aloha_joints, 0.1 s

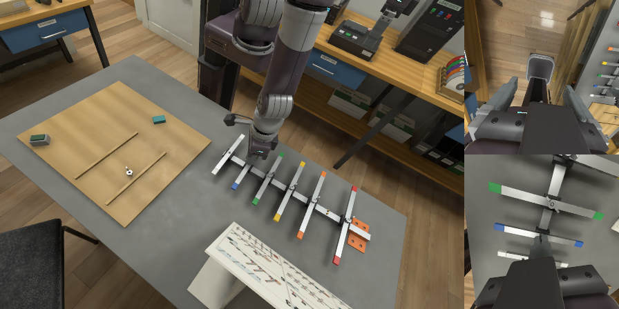R joints 52 20 46 104 -2 9 -78, 243 -422 62, 0 -1 -100, 47 -88 1, 2. L joints -29 11 -2 116 0 55 29, 350 25 321, 0 0 -100, 0 -100 0, 94. Torso joints 801. Base. Camera 323 -799 593, -20 54 -81, 82 55 16
[-0.514, 0.193, -0.034, 2.022, -0.001, 0.961, 0.515, 1.00, 0.900, 0.349, 0.803, 1.819, -0.029, 0.163, -1.363, 0.03, 0.801, 0.000, 0.000, 0.000]

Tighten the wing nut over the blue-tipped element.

[-0.513, 0.193, -0.035, 2.023, -0.001, 0.960, 0.514, 1.00, 0.901, 0.359, 0.788, 1.826, 0.008, 0.164, -0.923, 0.00, 0.801, 0.000, 0.000, 0.000]
